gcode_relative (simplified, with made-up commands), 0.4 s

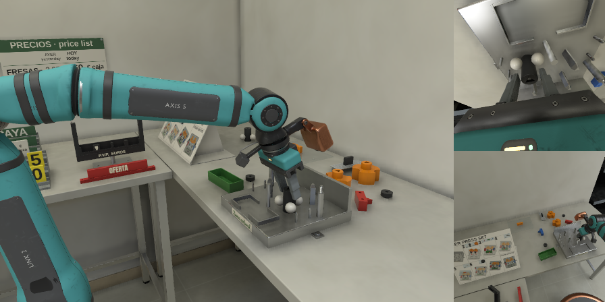R 549 109 86, 32 13 -94, -38 93 0, 41. Camera 341 -631 446, 7 94 -32, 100 -9 -3

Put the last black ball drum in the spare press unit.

G91 G1 X0.1 Y6.5 Z31.9 A0.0 B-0.2 C0.2 S40.7
